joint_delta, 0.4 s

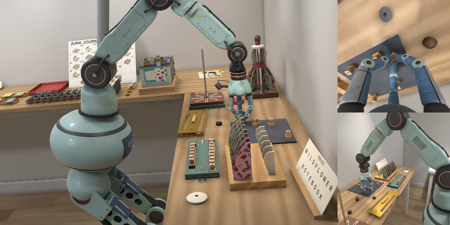R joints -3 31 97 0 42 -32, 498 29 43, 0 1 -100, 81 58 0, 11, tips 0 -12 147, 12 6 147, -13 6 147. Torso joints 228. Base. Camera 525 -1549 604, -18 93 -31, 98 16 -11

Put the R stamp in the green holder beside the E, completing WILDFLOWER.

R516453517504529578489t500501500i488498495m510498496 B500500500
